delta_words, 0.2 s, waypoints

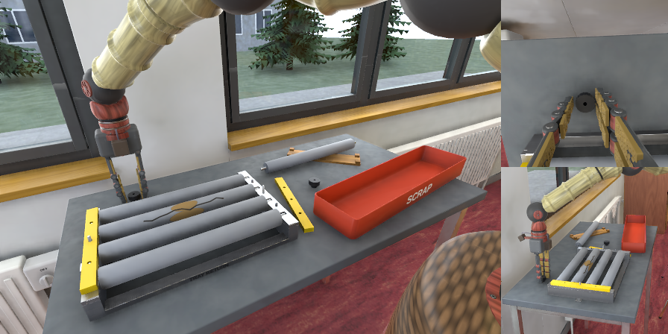R -323 377 599, -1 100 1, 89 1 45, 37. Camera 1254, -1 46 89, 100 3 0

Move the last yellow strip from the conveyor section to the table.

R down 1 open 5
